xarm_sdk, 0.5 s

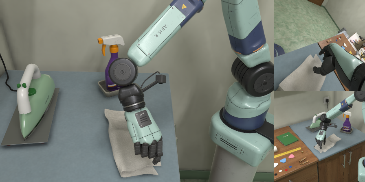R 83 424 50, 2 -1 -100, -97 23 -2, 33, tips 15 14 124, 15 80 125, 7 43 75, -10 40 66, -21 39 60. Camera -288 812 635, 60 -56 -57, -68 -73 0
arm.set_servo_cartesian([82.8, 424.3, 50.2, -178.7, 0.0, -103.3])
arm.set_gripper_position(289)
arm.move_thumb(15.3, 14.0, 124.2)
arm.move_index(15.0, 79.9, 125.4)
arm.move_middle(6.5, 43.3, 74.6)
arm.move_ring(-9.7, 39.8, 65.7)
arm.move_little(-21.5, 38.9, 60.0)

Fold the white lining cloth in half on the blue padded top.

arm.set_servo_cartesian([77.5, 434.5, 22.2, -178.3, -0.2, -89.3])
arm.move_thumb(15.4, 13.7, 124.2)
arm.move_middle(6.5, 43.3, 74.7)
arm.move_ring(-9.8, 39.9, 66.3)
arm.move_little(-21.3, 38.9, 60.1)
